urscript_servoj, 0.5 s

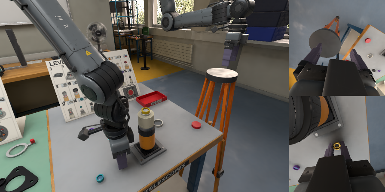R joints 41 46 -94 63 -39 -12 40, 374 -395 863, 0 0 -100, 90 -45 0, 25. L joints 10 -1 -8 92 0 -102 8, 487 185 1078, 0 0 -100, 0 -100 0, 94. Torso joints 724. Base. Camera 653 -563 1272, -61 63 -48, 74 68 -4
servoj([0.7145, 0.7971, -1.6402, 1.1067, -0.6821, -0.2155, 0.6924]) # right
rq_move(187) # right
servoj([0.1803, -0.0261, -0.1331, 1.6041, -0.0073, -1.7863, 0.1428]) # left
rq_move(0) # left
set_torso([0.724])
set_base([0.000, 0.000, 0.0000])

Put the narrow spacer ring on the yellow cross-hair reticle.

servoj([0.8950, 1.0215, -1.6773, 1.5093, -0.8470, -0.2962, 0.5733]) # right
rq_move(196) # right
servoj([0.1800, -0.0258, -0.1329, 1.6029, -0.0074, -1.7848, 0.1426]) # left
